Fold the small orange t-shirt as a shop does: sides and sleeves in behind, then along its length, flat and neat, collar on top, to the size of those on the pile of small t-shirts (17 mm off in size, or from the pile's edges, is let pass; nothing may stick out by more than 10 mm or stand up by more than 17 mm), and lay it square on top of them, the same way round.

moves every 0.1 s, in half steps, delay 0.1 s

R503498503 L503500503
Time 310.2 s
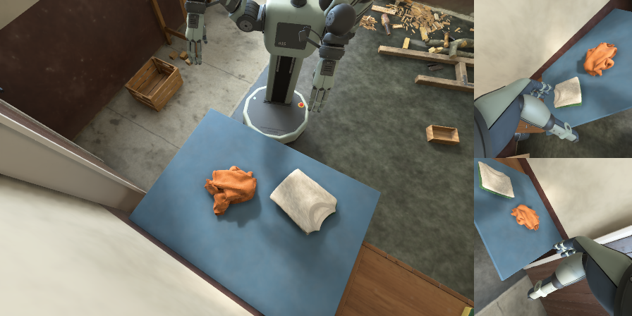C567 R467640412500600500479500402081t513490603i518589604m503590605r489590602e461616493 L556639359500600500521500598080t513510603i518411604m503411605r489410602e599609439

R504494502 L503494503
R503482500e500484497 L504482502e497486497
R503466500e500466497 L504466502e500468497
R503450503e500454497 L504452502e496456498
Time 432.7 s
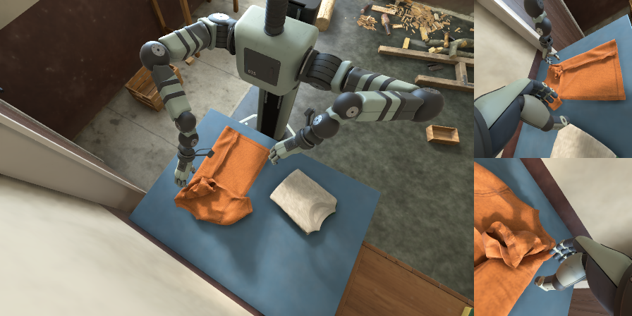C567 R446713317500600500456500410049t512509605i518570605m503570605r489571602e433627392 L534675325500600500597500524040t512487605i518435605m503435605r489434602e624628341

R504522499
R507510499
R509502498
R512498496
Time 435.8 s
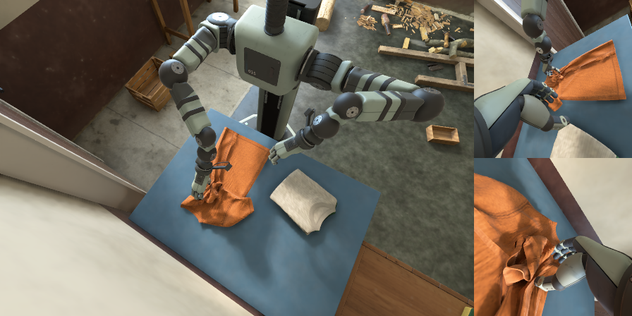C567 R461718306500600500456500410050t513508605i518570605m503570605r489571602e446634381 L534675325500600500597500524040t512487605i518435605m503435605r489434602e624628341

R483500514
R481498515
R480498516
R478500518
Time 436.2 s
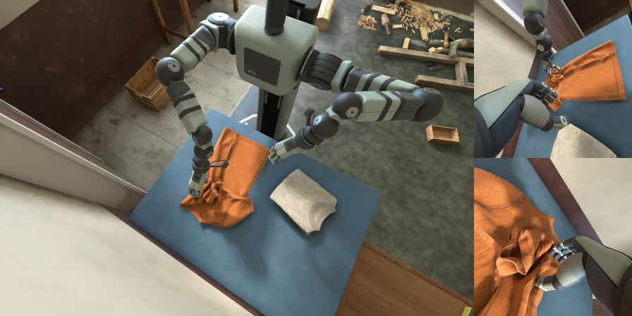C567 R458718308500600500456500410050t513508605i518570605m503570605r489571602e443633383 L534675325500600500597500523040t512487605i518435605m503435605r489434602e624628341

R477500519
R478498518
R478498518
R478500518
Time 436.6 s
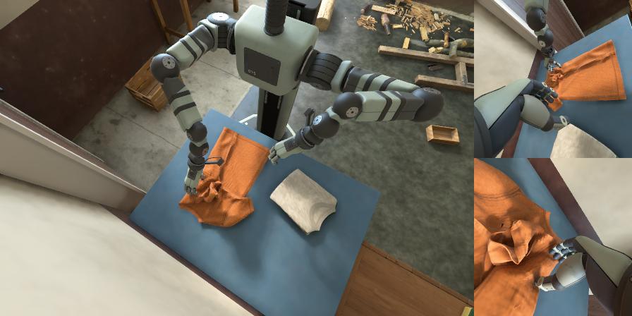C567 R453718311500600500456500410050t513508605i518570605m503570605r489571602e439632385 L534675325500600500597500523040t512487605i518435605m503435605r489434602e624628341

R479500515
R480498514
R483498514
R483498514
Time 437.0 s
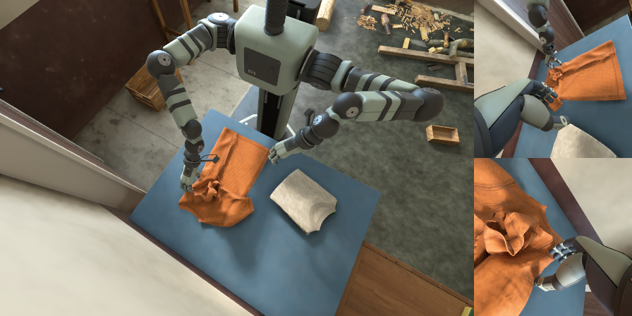C567 R449719314500600500456500410050t513508605i518570605m503570605r489571602e436631388 L534675325500600500597500523040t512487605i518435605m503435605r489434602e624628341

R486500511
R490498510
R493498508
hold
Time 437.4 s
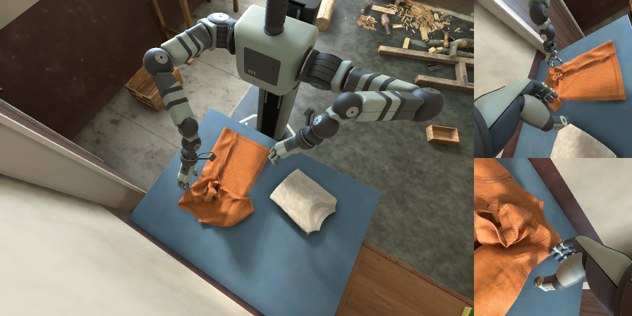C567 R446719316500600500456500410050t513508605i518570605m503570605r489571602e434630390 L534675325500600500597500524040t512487605i518435605m503435605r489434602e624628341

hold
hold
R503498503500488500500t500501500i500499500r500497500
R504496502500474500500t500509500i500495500m500497500r500494500
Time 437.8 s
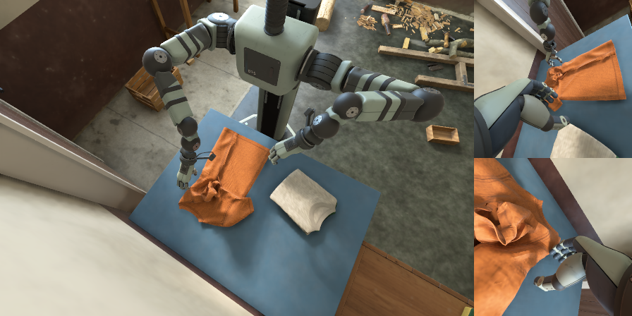C567 R446718316500600500457500410050t513508605i518570605m503570605r489571602e433630390 L534675325500600500597500524040t512487605i518435605m503435605r489434602e624628341

R505492503500468500500t500501500i500499500m500498500r500499500e479502519
R505490503500468500500t500503500i500496500m500495500r500498500
R508490504499468498500t500502500i500498500m500499500r500497500
R508488504500468500500t500513498i500493499m500497499r500495500
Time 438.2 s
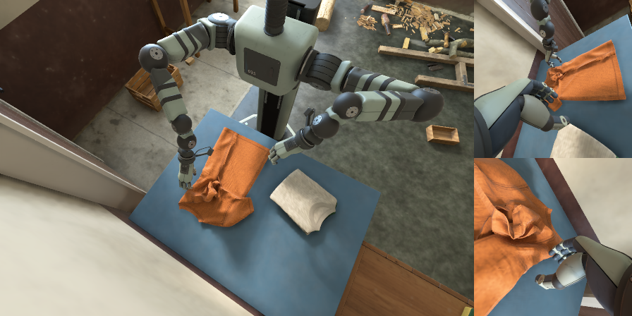C567 R447717316500600500478500403042t513512605i518566605m503567605r489567602e430630394 L534675325500600500597500523040t512487605i518435605m503435605r489434602e624628341

R511488504500468500500t499500500i500499500m500498500r500499500
R511488504500468500500t500501500i500497500m500495500r500497500
R511488504500468500500t500501500i500496500m500495500r500496500
R510488502500468500500t500504500m500495500r500495500
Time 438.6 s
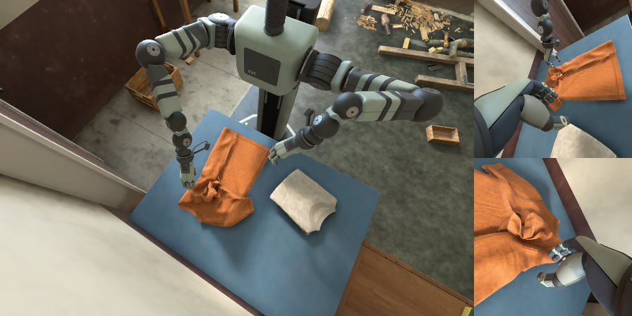C567 R450715317500600500501500400034t513516604i518563605m503563605r489563602e428628397 L534675325500600500597500524040t512487605i518435605m503435605r489434602e624628341

R510488502499468498500t500504500i500496500m500495500r500495500
R509488505499468498500t500503500i500496500m500495500r500495500
R509490505500468500500t500503500i500496500m500495500
R510490502500468500500t500504500i500496500m500495500r500496500
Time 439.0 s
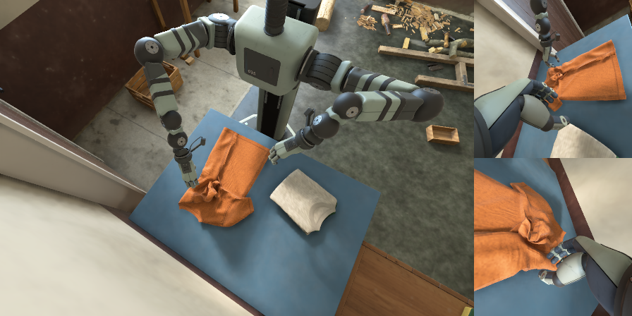C567 R452713317500600500524500403024t513520604i518557605m503557605r489556602e427627398 L534675325500600500597500524040t512487605i518435605m503435605r489434602e624628341

R510492502500468500500i500496500m500496500r500497500
R508492504500468500500t500504500i500496500m500496500r500496500
R508494504500468500500t500504500i500496500m500497500r500496500
R505496503500470500500t500504500i500497500m500497500
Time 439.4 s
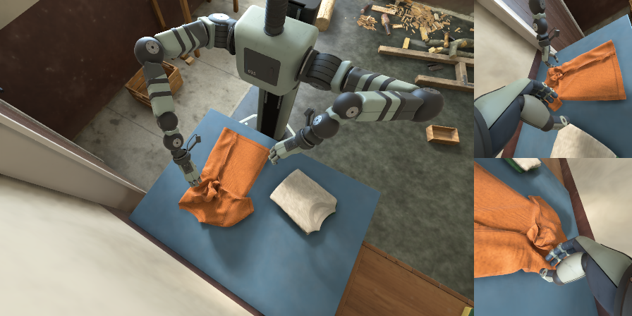C567 R454711317500600500546500411015t513525604i518552605m503552605r489552602e427627398 L534675325500600500597500524040t512487605i518435605m503435605r489434602e624628341

R505504503500476500500t500504500
R504510502500482500500t500508498i500496499m500497499
R504518502500488500500t499500500i500499500m500499500
R504524502500488500500t500501500
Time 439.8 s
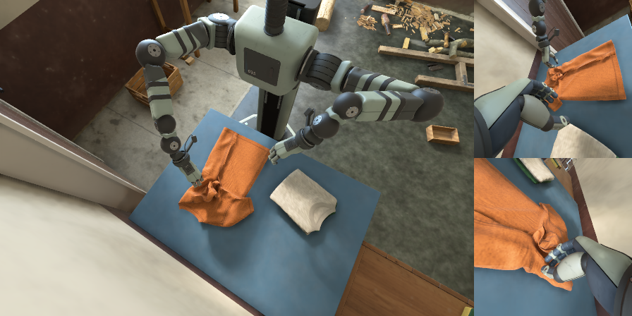C567 R455713317500600500560500420005t513531604i518548605m503548605r489550602e428628396 L534675325500600500597500524040t512487605i518435605m503435605r489434602e624628341

R503530503500488500500t501506498i500497499m500498499
R503530503500488500500t500499500i500500501m500501500r500499500
R503526503500488500500t500500501i499500500m500499500r500497500
R503520503500490500500t500504499i500498499m500498500r500494500
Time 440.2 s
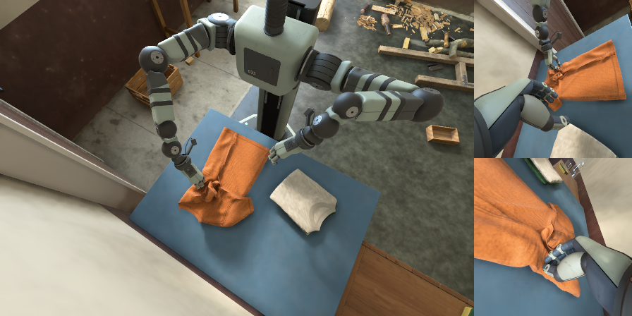C567 R456719317500600500566500425003t513532603i518548605m503548605r489549602e429632394 L534675325500600500597500524040t512487605i518435605m503435605r489434602e624628341

R501510504500494500500t501512496i500493497m500496499
Rt501510496i500495498r500496500
R500500503t500503499i500498500
Rt500499500i500499500m500501500
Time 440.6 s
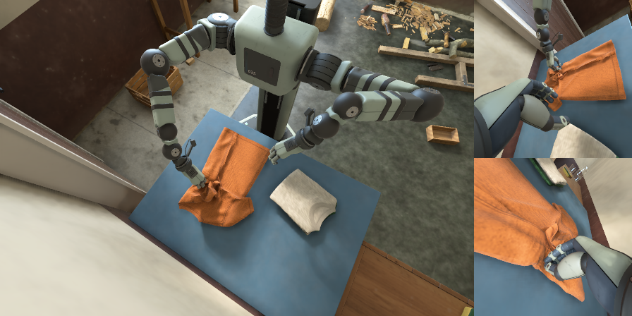C567 R456721317500600500569500428000t513538602i518545604m503545604r489544602e430634393 L534675325500600500597500524040t512487605i518435605m503435605r489434602e624628341

Rt500497501i499500500r501499500
R500500503t500497502i500501501m500501501
R497500505t500497502r500499500
R494500505t501497501i500502501m500501501
R491500508t500498500i500501500m500500501r500498500
R488502510e491508508
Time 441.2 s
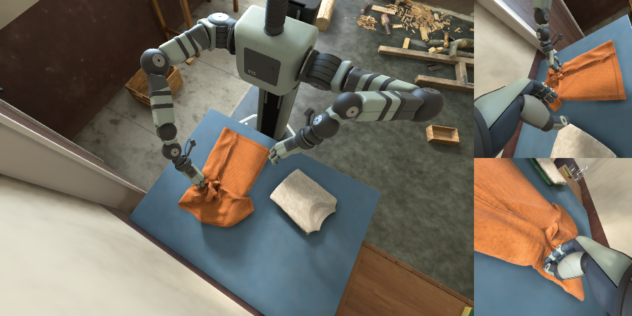C567 R455721317500600500569500428000t513534604i517546605m503546605r489542602e430634393 L534675325500600500597500524040t512487605i518435605m503435605r489434602e624628341

R486502511
R484502513t500499501
R484500513
R484502513
